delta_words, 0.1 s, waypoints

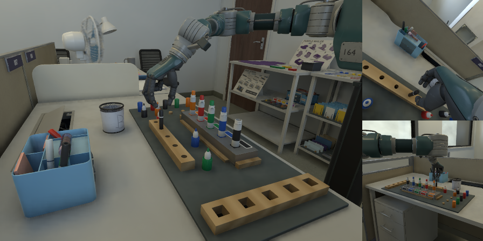R -53 183 618, 0 100 0, -92 0 -40, 29, tips 15 25 124, 24 69 125, 6 69 125, -10 40 66, -21 39 59. Base. Camera 304, 1 36 93, 100 -3 0

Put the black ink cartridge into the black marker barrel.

R down 4 near 1 tipaway 0 open 1t501500500i500500500m500500500r500500499l500500500 B500500500
